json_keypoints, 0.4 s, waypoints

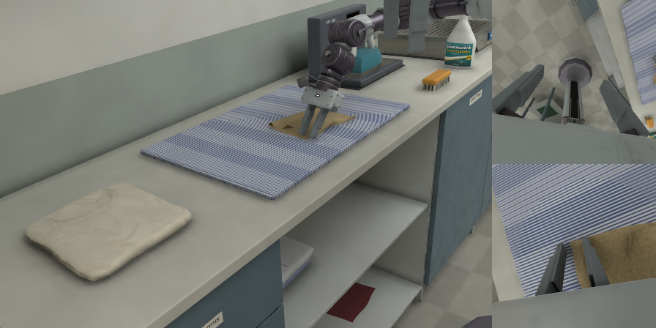R 585 -309 900, 47 33 -82, 59 -81 0, 29. L 502 149 1251, 0 0 -100, 0 -100 0, 104. Camera 791 921 1423, -2 -90 -43, -99 7 -8
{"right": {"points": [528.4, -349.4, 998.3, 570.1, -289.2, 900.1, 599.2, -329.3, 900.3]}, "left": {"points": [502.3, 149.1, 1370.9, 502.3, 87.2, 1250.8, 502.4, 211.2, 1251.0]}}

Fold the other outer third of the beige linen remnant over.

{"right": {"points": [528.5, -348.7, 991.7, 575.8, -296.3, 893.6, 593.0, -320.1, 893.6]}, "left": {"points": [503.2, 149.4, 1370.3, 503.3, 87.4, 1250.3, 503.3, 211.4, 1250.3]}}
